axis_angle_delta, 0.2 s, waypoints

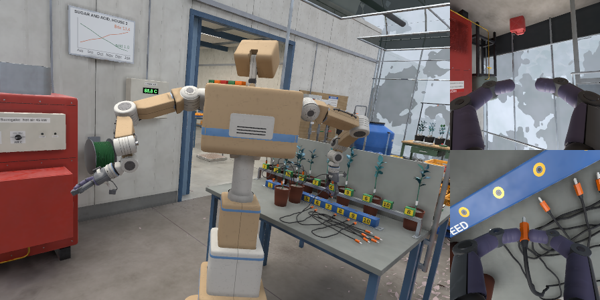R 219 -553 106, 0 -6 -100, -99 -17 0, 7, tips 0 -13 130, 0 11 130. L -276 680 212, -18 84 -51, -98 -21 0, 25, tips 0 21 130, 0 -20 131. Base. Camera -1373 183 625, 98 -6 -18, -4 -99 9

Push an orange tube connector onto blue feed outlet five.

right position: 1.3 -0.1 0.3; rotation: 0.55 0.08 -0.83 18.8; gripper: 0.0; thumb: 0.0 2.2 -1.8; index: 0.0 -3.1 -2.5
left position: 0.0 0.0 0.0; gripper: 2.5; thumb: 0.0 0.0 0.0; index: 0.0 -0.1 0.0
base: 0.0 0.0 0.0
